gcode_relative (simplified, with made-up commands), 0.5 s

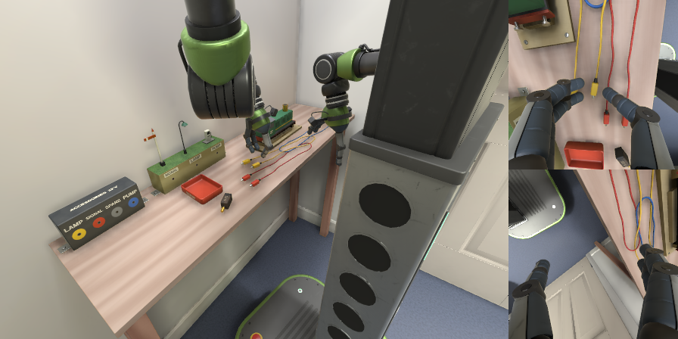R 177 -243 84, 28 -17 -94, 89 -32 32, 126, tips 0 -75 146, 12 74 147, -12 74 147. L 342 -106 60, 10 -9 -99, -99 8 -11, 26, tips 0 22 146, 12 -21 147, -12 -21 147. Base. Camera -183 396 464, 62 -56 -55, -69 -72 -5

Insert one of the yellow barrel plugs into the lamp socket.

T2 G91 G1 X0.7 Y5.3 Z-23.4 A4.6 B3.7 C0.6 S19.5
T2 M100 (thumb) 0.0 -5.3 -1.7
T2 M100 (index) 0.0 3.9 -1.2
T2 M100 (middle) 0.0 3.9 -1.2
